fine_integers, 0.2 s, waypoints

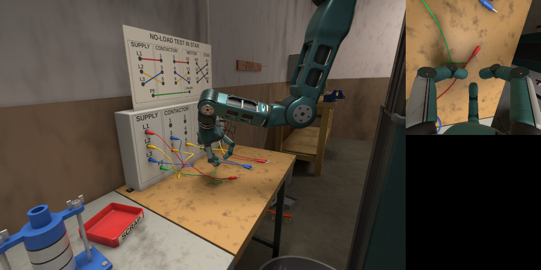R 374 94 91, -25 -24 -94, -93 34 16, 25, tips 0 -21 137, 18 10 137, -18 10 136. Base. Camera 47 667 381, 56 -79 -27, -82 -57 -4
37449,9352,9075,16255,-22670,715,2475,0,-2053,13650,1808,1044,13672,-1786,1031,13645,0,0,0

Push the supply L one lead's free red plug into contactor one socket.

37164,8719,7326,17730,-19726,1607,2527,0,-2046,13650,1906,1050,13681,-1749,1068,13646,5,0,-2
